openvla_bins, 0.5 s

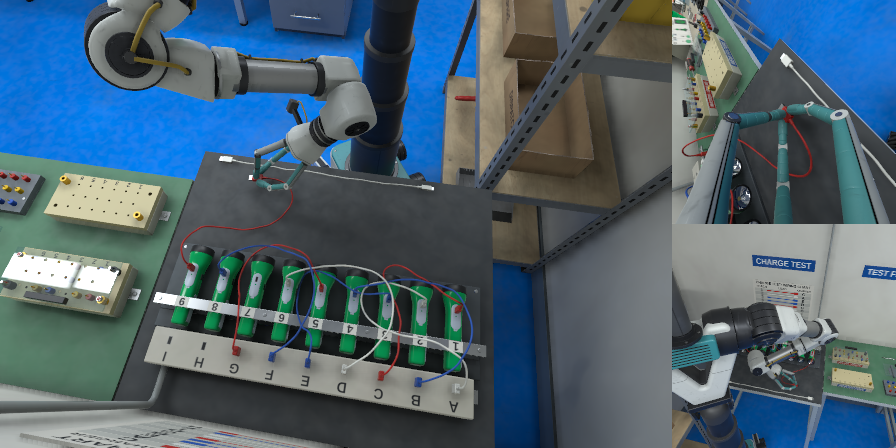R -178 -111 886, -72 33 62, 70 26 67, 7, tips 0 -3 198, 13 5 199, -12 5 199. Base. Camera 1594, 0 -42 -91

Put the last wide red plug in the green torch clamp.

104 151 113 128 98 61 0 128 127 129 127 128 128 129 128 128 128 128 128
